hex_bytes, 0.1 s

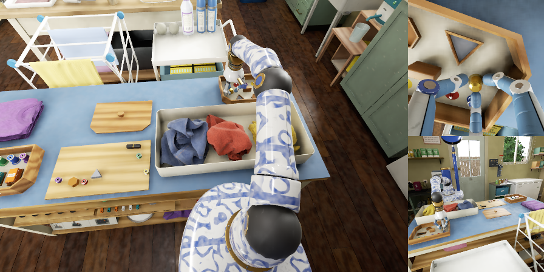R 134 709 725, 1 100 9, -99 0 12, 27, tips 0 -23 146, 19 10 146, -18 10 146. Base. Camera 738, 0 84 54, 100 0 0

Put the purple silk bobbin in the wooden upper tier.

800800800800800800C2980080080080380B80D7F480180C800800800
